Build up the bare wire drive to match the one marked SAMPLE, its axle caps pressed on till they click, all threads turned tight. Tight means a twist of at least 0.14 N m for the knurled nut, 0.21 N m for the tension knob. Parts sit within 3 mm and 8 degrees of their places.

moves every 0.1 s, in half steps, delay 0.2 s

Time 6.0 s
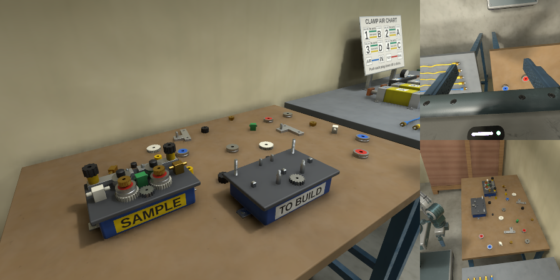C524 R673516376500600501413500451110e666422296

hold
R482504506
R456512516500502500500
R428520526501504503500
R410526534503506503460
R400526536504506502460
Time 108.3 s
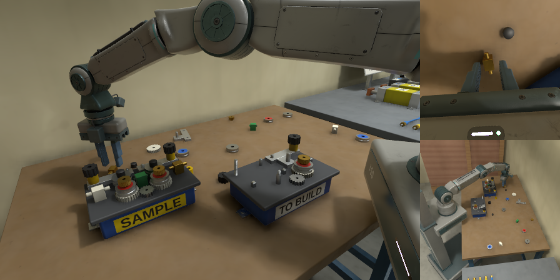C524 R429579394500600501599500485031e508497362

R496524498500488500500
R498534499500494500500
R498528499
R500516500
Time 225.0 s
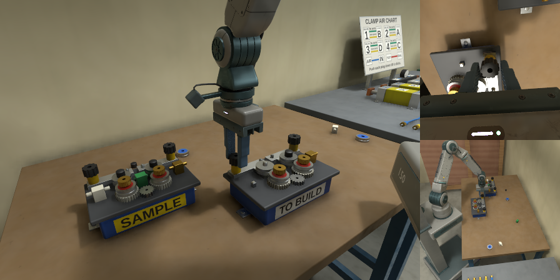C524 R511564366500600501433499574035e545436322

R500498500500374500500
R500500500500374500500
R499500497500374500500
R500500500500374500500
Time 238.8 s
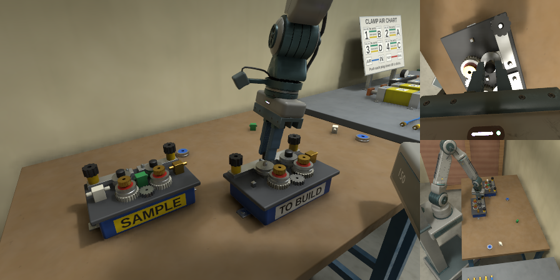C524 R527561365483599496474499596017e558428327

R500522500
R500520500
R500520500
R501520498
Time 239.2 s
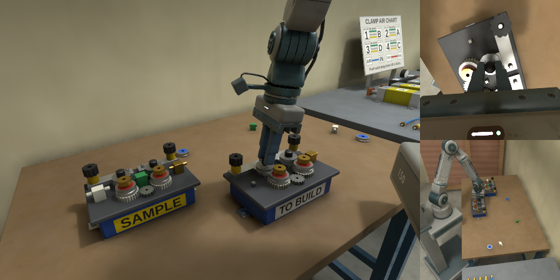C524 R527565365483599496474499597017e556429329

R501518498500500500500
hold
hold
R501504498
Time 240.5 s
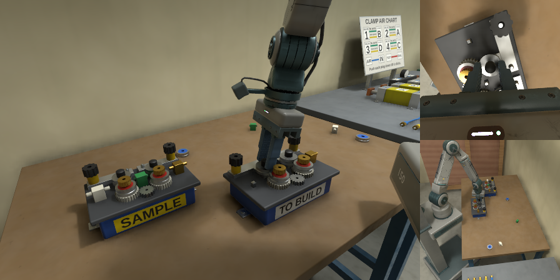C524 R528565365483599496474499597022e556430329

hold
hold
R502470505
R508442512500498500500
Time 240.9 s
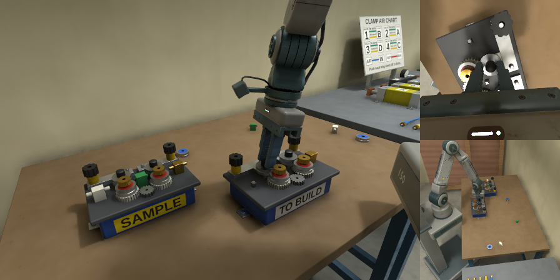C524 R527565365483599496474499597022e556430329

R533442536501490498500
R560466562502482496500
R576488582500478496500
R579496585500478496509
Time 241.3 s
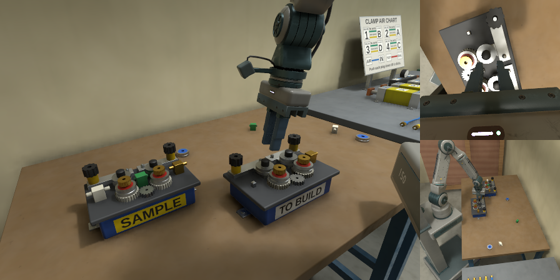C524 R534556371485599496468499595022e564425328

R579500585502478494500
R579502585504476495500
R580508584502476494500
R578516583502476494500
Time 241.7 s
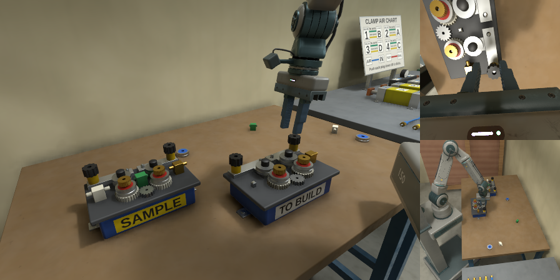C524 R550555389488599495453499588031e565427339

R575524584504478495500
R576528582504478495500
R578530583504478495500e499536575
R576530582503478497500e504538578
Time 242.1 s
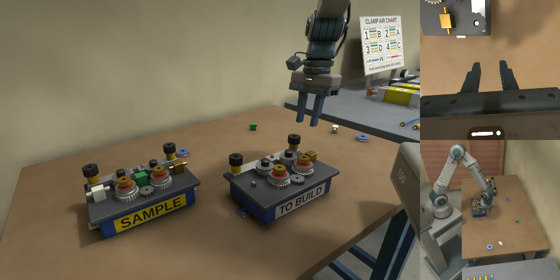C524 R566559405493600495439500579031e565432353

R576530582503478497500
R578530583504478495500
R578532583504478495500
R576530582505478498500
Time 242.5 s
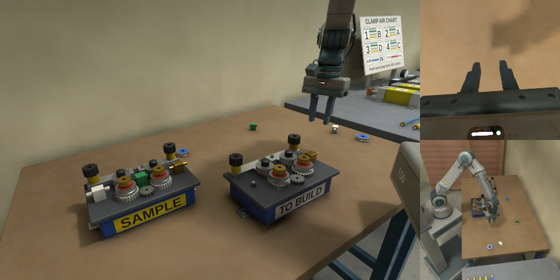C524 R582565422496600496427500569031e567440369

R576530582505478498500
R578530583505478498500
R572532581505478498500
R568532574505480498500
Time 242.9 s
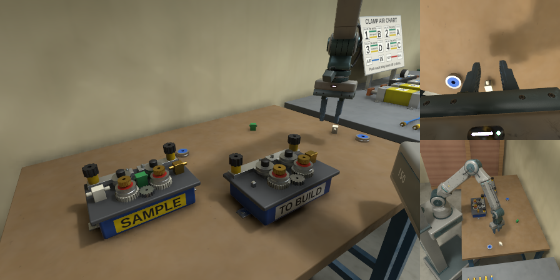C524 R598572438499600498417500556031e575449384

R548532551503486497500
R525530528
R507518509503498499500
hold
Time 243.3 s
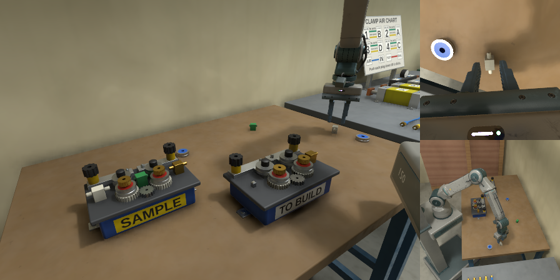C524 R609578449500600500412501547031e581458393

R500500500
hold
R498502499
R501510498500504500500
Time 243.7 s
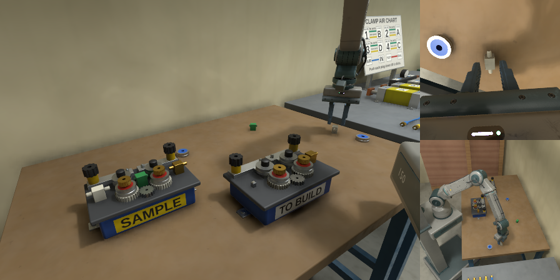C524 R609579450501600501412500547031e581458393

R501522498500508500500
R500528500
R500526500
R502518501
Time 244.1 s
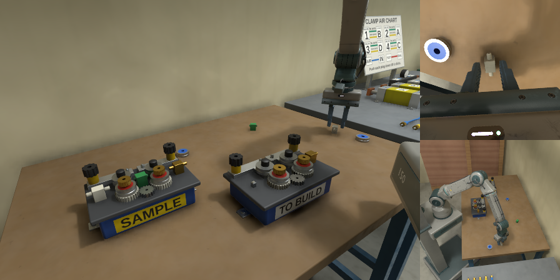C524 R609583450501600500414500550031e581460395

R502510501
hold
hold
R500500500500500500469
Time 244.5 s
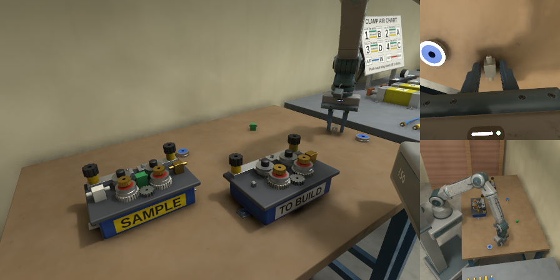C524 R609586450501600501414500550031e582462396

hold
hold
hold
hold
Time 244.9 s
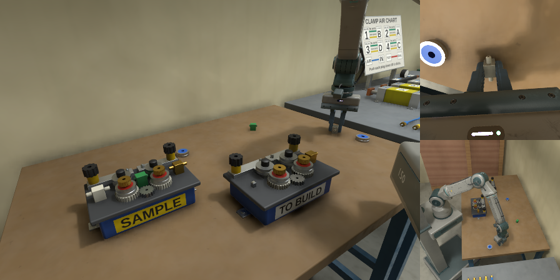C524 R609586450501600501414500550018e582462396

R498498499
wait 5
R501500498
hold
hold
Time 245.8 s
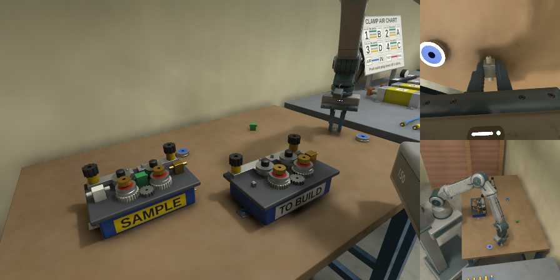C524 R609585450501600501414500550018e582462396

hold
R496472494
R487446484500502500500
R462438460500506500500
R442452436500510500500
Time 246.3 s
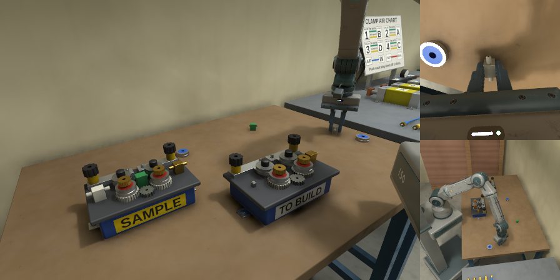C524 R609582449500600501414500550018e581458393

R429460422500512500500
R428464418498512499500
R428466419498512499500e453456426
R428466419498512499500e457458423
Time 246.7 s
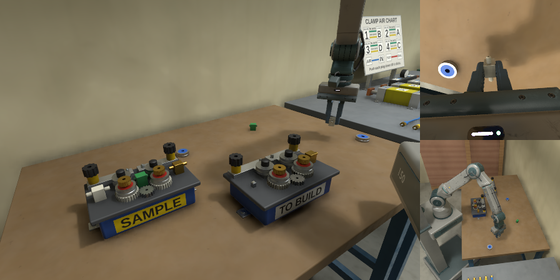C524 R597572436500600501417499556018e573446380

R428466419500512500500e464458422
R428466419499512502500
R428466419499512502500
R426466419498512499500
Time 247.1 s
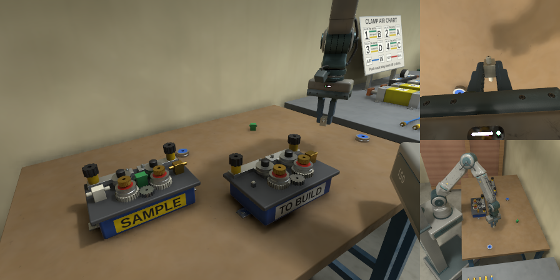C524 R582565420501600501423500563018e565437364

R428466419498512499500
R425468421498514499500
R426470419500512500500
R426474419500512500500
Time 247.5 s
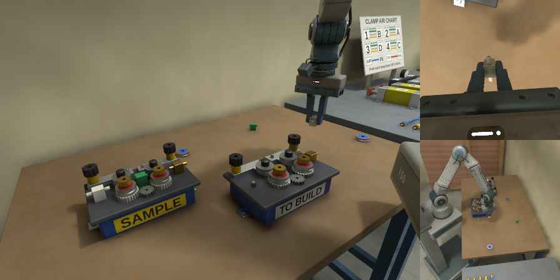C524 R566558404500600501428500570018e562430346

R425482416500512500500
R424492418500514500500
R423498415500514500500
R423498415499512502500
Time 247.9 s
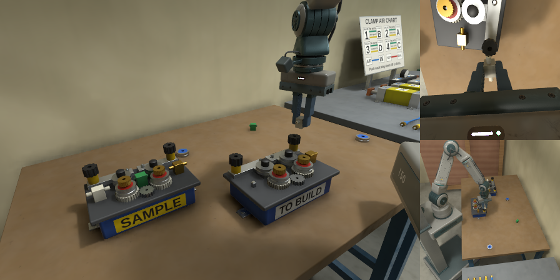C524 R551554387500600501435499576018e561427330

R423498415497512501500
R425500416497512501500e483508437
R423500415500514500500e482512434
R426506419500512500500e482514440
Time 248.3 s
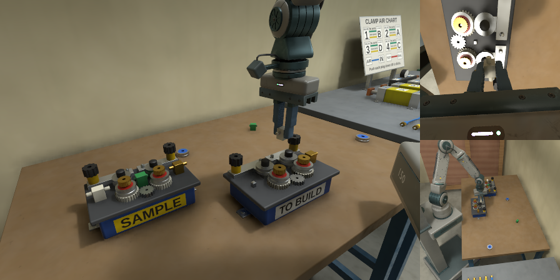C524 R535553370500600501442499582018e558427318

R441530434500510500500
R460556457499508502500
R479558478
R494544493
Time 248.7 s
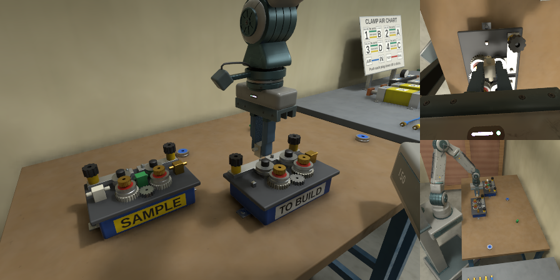C524 R521557355500600501449499586018e551432309

R502524501
hold
hold
R500498500
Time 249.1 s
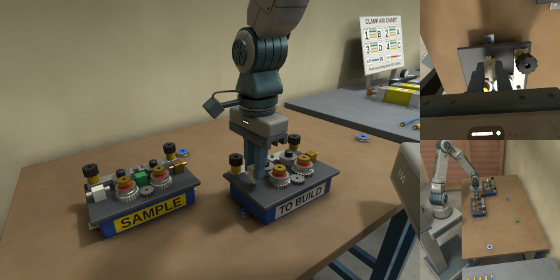C524 R519565354499600501450499587018e547435310

R500500500
R500510500
R500520500
R500526500
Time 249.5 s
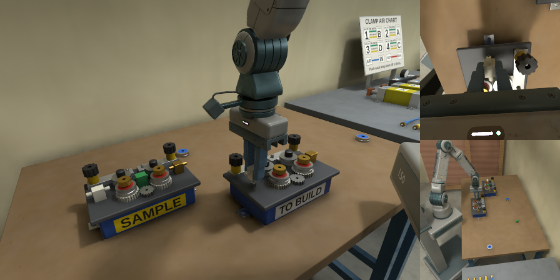C524 R519566354499600501450499587018e547435311

R500526500
R501518498
hold
hold
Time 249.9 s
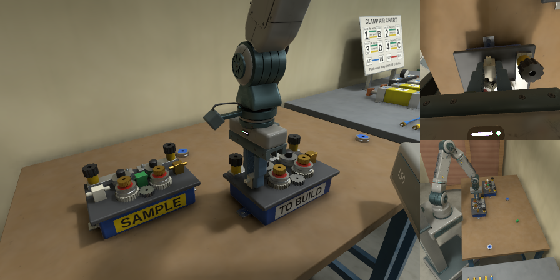C524 R519571354499600501450499587018e543437313

R501500498499498497510
R501500498499498497505
R500500500500500500500
hold
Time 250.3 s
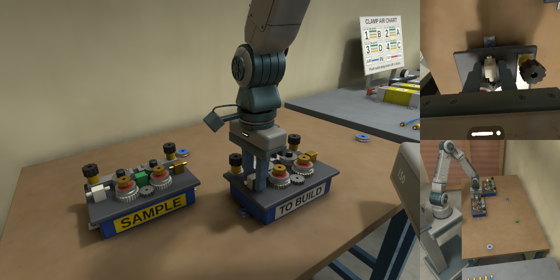C524 R519571354500600501449500586022e543438312

hold
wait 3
R499500502
R499494502
R499468502
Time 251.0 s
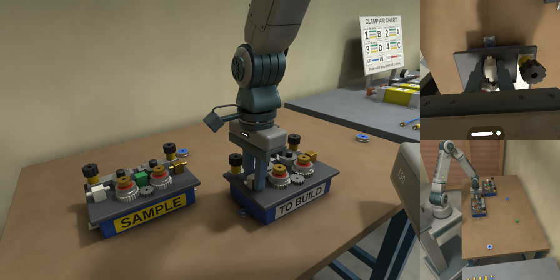C524 R519571354500600501450499586023e543438312

R500440504
R505426524500504500500
R510432554500510500500
R514464586500516500500
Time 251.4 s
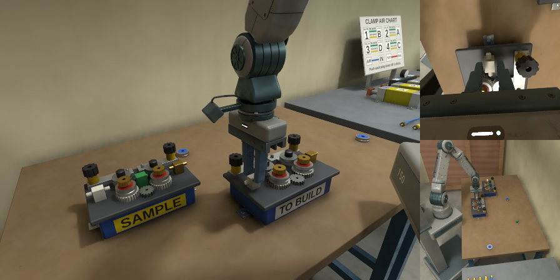C524 R519563355500600501450499586023e550433310

R517496605500520500508
R517518614501520498500
R517522614500520500500
R518522612500520500500
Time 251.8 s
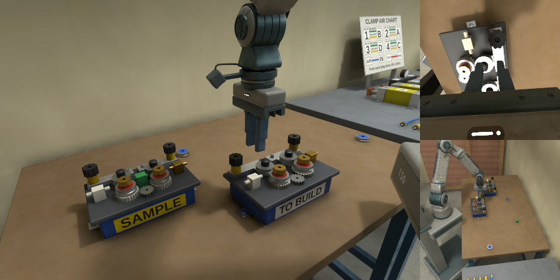C524 R523557372500600501460499592031e547434319

R518522612500522500500
R515522613500522500500
R515524613502520501500
R518524612502520501500
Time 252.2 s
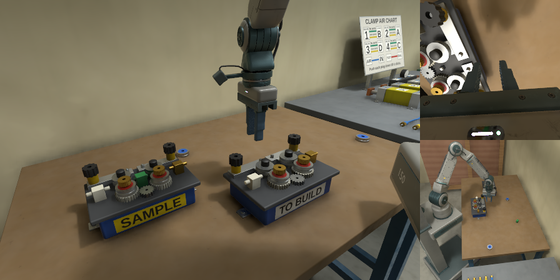C524 R526561395500600500474500597031e539443335

R518522612502520501500e477556575
R517522614500520500500
R517522614500520500500
R520522613502522501500
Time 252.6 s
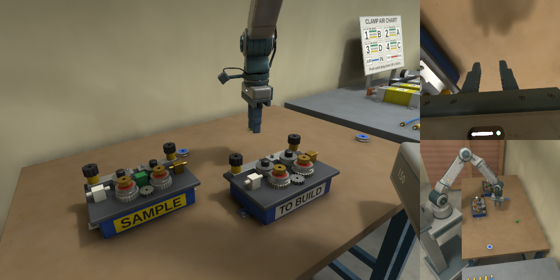C524 R530566418500600500488500599031e535454351

R520522613502522501500
R518522612502520501500
R515524613502520501500
R517524609502520501500
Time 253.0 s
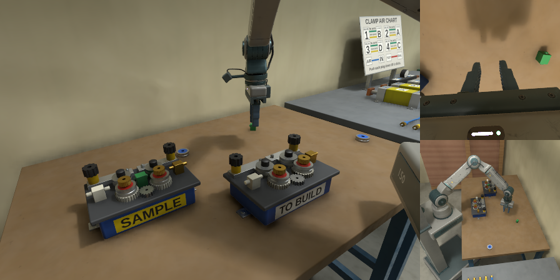C524 R534571441501600500503500600031e536467368

R516526600500518500500
R511528572500512500500
R504528536502508501500
R500518511
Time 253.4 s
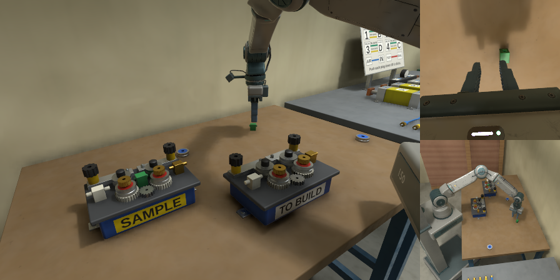C524 R538576462501600500516500599031e541482383

hold
hold
hold
R496516498500502500500
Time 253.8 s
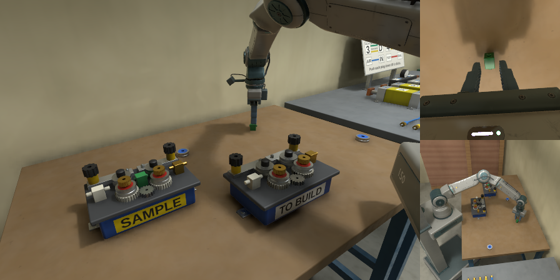C524 R538579465501600501519499598031e542484384

R496530498500504500500
R496532498500504500500
R498516499
R501506498
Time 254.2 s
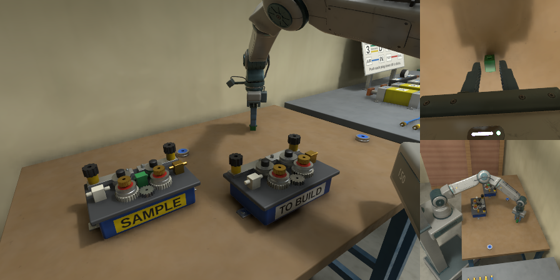C524 R538583465501600501520499598031e541486385

R502502501
hold
R500500500500500500469
hold
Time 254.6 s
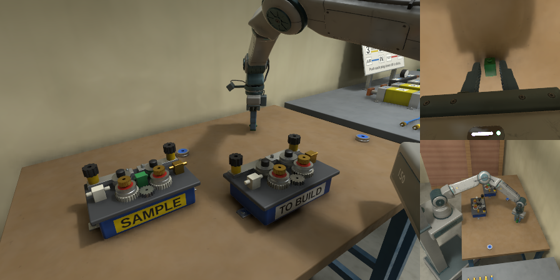C524 R538584465501600501521499598031e541487385

hold
hold
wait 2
R498476488500498500500
R499454471500494500500
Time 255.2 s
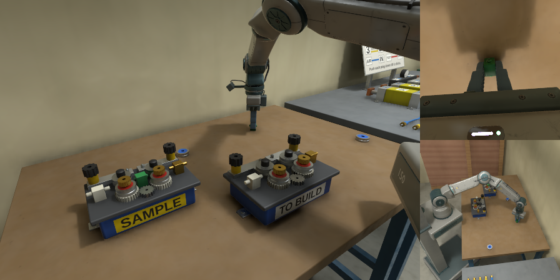C524 R538584465501600501521499598018e541487385

R500446439500488500500e479432448
R503460410500482500500e475424431
R501470394500478500500
R501472390498476499500
